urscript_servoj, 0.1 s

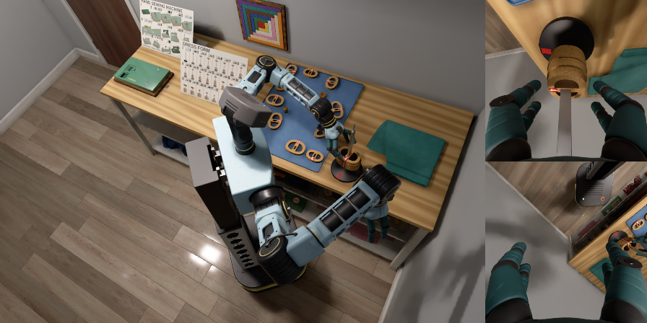R joints 15 134 11 108 -40 100 110, 333 -342 491, 0 0 -100, 0 100 0, 112, tips 19 -66 131, 19 66 131, -19 66 131, -19 -66 131. L joints 69 57 -88 118 -110 45 96, 467 83 156, 31 -51 -80, 85 53 -1, 75, tips 19 47 131, 19 -44 132, -19 -48 131, -19 48 131. Torso joints 757. Base. Camera 40 -663 1504, -1 53 -85, 96 -25 -16
servoj([0.2628, 2.3415, 0.1934, 1.8796, -0.6904, 1.7366, 1.9279]) # right
rq_move(0) # right
set_thumb([0.019, -0.066, 0.131]) # right
set_index([0.019, 0.066, 0.131]) # right
set_middle([-0.019, 0.066, 0.131]) # right
set_ring([-0.019, -0.066, 0.131]) # right
servoj([1.2109, 0.9883, -1.5356, 2.0598, -1.9254, 0.7920, 1.6785]) # left
rq_move(85) # left
set_thumb([0.019, 0.047, 0.131]) # left
set_index([0.019, -0.044, 0.132]) # left
set_middle([-0.019, -0.048, 0.131]) # left
set_ring([-0.019, 0.048, 0.131]) # left
set_torso([0.757])
set_base([0.000, 0.000, 0.0000])

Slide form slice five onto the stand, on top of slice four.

servoj([0.2638, 2.3400, 0.1914, 1.8838, -0.6926, 1.7335, 1.9292]) # right
servoj([1.2139, 1.2398, -1.5373, 2.2121, -1.8631, 0.7593, 1.6148]) # left
rq_move(76) # left
set_thumb([0.019, 0.048, 0.131]) # left
set_index([0.019, -0.047, 0.132]) # left
set_middle([-0.019, -0.047, 0.131]) # left
set_ring([-0.019, 0.047, 0.131]) # left
set_torso([0.758])
